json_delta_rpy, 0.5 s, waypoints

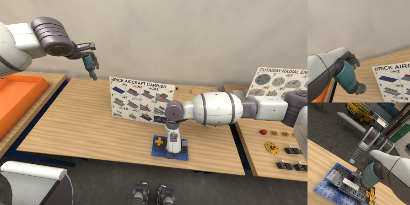R 308 -76 79, 0 0 -100, -100 -1 0, 9, tips 21 45 153, 29 74 155, 5 75 154. L 589 386 350, 0 0 -100, -93 -36 0, 69, tips 21 -13 153, 30 -103 155, 6 -102 154. Base. Camera 150 9 734, 58 7 -81, 12 -99 0

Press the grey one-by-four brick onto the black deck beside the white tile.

{"right": {"position": {"x": 0.2, "y": 0.1, "z": -3.2}, "rotation": {"roll": 0.6, "pitch": -0.4, "yaw": 0.0}, "grip": 0.00, "thumb": {"thumb_x": 3.4, "thumb_y": 27.7, "thumb_z": -11.3}, "index": {"index_x": 0.1, "index_y": -20.0, "index_z": -7.6}, "middle": {"middle_x": 0.7, "middle_y": -9.2, "middle_z": -3.9}}, "left": {"position": {"x": -0.2, "y": 0.0, "z": -0.4}, "grip": 0.57, "thumb": {"thumb_x": 0.2, "thumb_y": -0.3, "thumb_z": 0.0}, "middle": {"middle_x": 0.0, "middle_y": 0.2, "middle_z": 0.0}}, "base": {"forward": 0.1, "left": 0.1, "turn_left": 0.0}}
